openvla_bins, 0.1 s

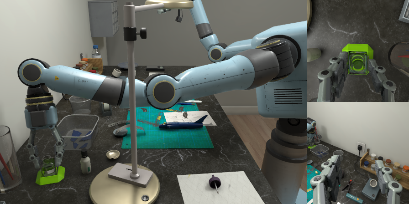R 6 -443 1175, -82 42 -39, -55 -39 74, 59. L -269 156 640, 9 99 9, -97 11 -23, 35. Camera 437, 0 -92 -40

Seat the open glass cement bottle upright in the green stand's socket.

128 128 128 128 128 128 145 128 130 129 128 128 127 0
